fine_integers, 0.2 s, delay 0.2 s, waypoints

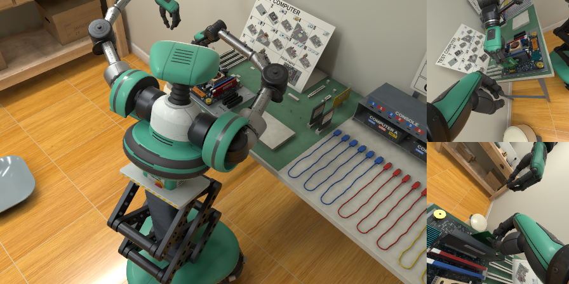R 537 215 959, 21 4 -98, 33 94 11, 0, tips 15 41 124, 24 52 126, 7 53 125, -10 42 56, -22 42 51. L 544 403 1023, 0 1 -100, -26 97 1, 6, tips 15 -37 125, 23 -57 126, 6 -57 125, -10 -40 66, -21 -39 60. Base. Camera -629 -651 1964, 55 39 -74, 57 -82 -1
53683,21506,95858,5133,28891,1096,0,1525,4108,12374,2414,5221,12554,663,5330,12497,-1048,4218,5603,-2192,4165,5135,54390,40280,102285,-4091,31122,96,551,1511,-3659,12481,2343,-5709,12564,640,-5710,12517,-1001,-3977,6601,-2114,-3868,5968,0,0,0

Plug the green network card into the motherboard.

53584,21394,95415,4758,28894,1035,0,1715,5544,11801,2197,4471,12224,586,4643,12170,-1070,4243,5568,-2116,4076,5215,54272,40295,102287,-4092,31119,96,637,1517,-3649,12482,2435,-5778,12557,643,-5767,12585,-1001,-3965,6568,-2086,-3868,5977,32,-25,5
